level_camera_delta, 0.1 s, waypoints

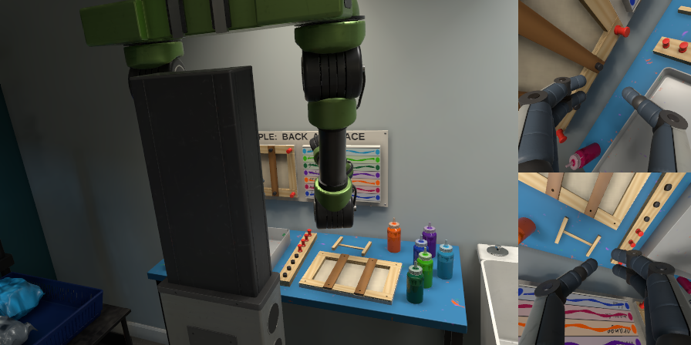R 230 560 1344, -12 98 17, -99 -10 -12, 18, tips 0 -18 146, 12 17 147, -12 17 147. L -47 562 1548, 52 64 56, 14 59 -80, 46, tips 0 32 145, 12 -31 147, -12 -31 147. Base. Camera 805, -3 30 95, 100 10 0

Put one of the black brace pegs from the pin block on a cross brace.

R502500499500500500499t500500500i500500500m500499500 L502500499500500500499t500500500i500500499m500500499 B491525500
